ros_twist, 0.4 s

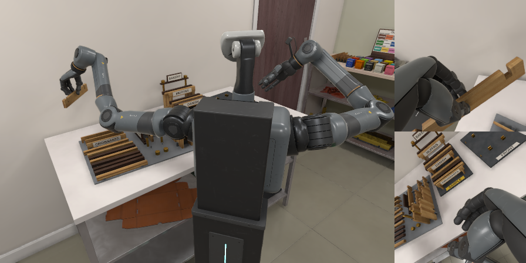R 448 -35 361, -57 66 -50, 80 29 -52, 30, tips 17 24 124, 26 70 125, 6 70 125, -15 71 121. L 286 854 306, 9 8 -99, 18 -98 -6, 5, tips 17 -36 123, 24 -58 124, 6 -57 124, -13 -56 121. Base. Camera -685 -89 728, 83 27 -48, 30 -95 -3

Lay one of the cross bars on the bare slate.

right_twist: {linear: {x: 0.000, y: -0.003, z: 0.001}, angular: {x: 0.00, y: 0.00, z: 0.00}}
right_gripper: {position: 0.030}
right_thumb: {thumb_x: 0.000, thumb_y: 0.000, thumb_z: 0.000}
right_index: {index_x: 0.000, index_y: 0.000, index_z: 0.000}
right_middle: {middle_x: 0.000, middle_y: 0.000, middle_z: 0.000}
right_ring: {ring_x: 0.000, ring_y: 0.000, ring_z: 0.000}
left_twist: {linear: {x: 0.004, y: -0.001, z: 0.000}, angular: {x: 0.00, y: 0.00, z: 0.00}}
left_gripper: {position: 0.000}
left_thumb: {thumb_x: 0.000, thumb_y: 0.000, thumb_z: 0.000}
left_index: {index_x: 0.000, index_y: 0.000, index_z: 0.000}
left_middle: {middle_x: 0.000, middle_y: 0.000, middle_z: 0.000}
left_ring: {ring_x: 0.000, ring_y: 0.000, ring_z: 0.000}
cmd_vel: {linear: {x: 0.124, y: -0.010}, angular: {z: -0.415}}
